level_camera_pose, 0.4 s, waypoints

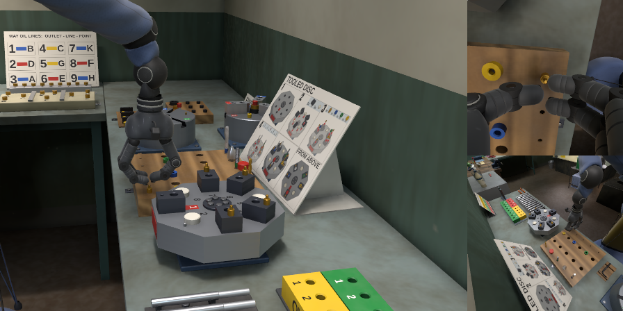R -190 484 1179, -4 100 0, -97 -4 -26, 3, tips 0 -13 159, 15 12 160, -15 12 160. Camera 1356, 1 33 94, 100 -3 0
R452621545496600500403496474003t500500500i500500500m500500500

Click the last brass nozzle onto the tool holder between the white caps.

R452624545496600500403496474002
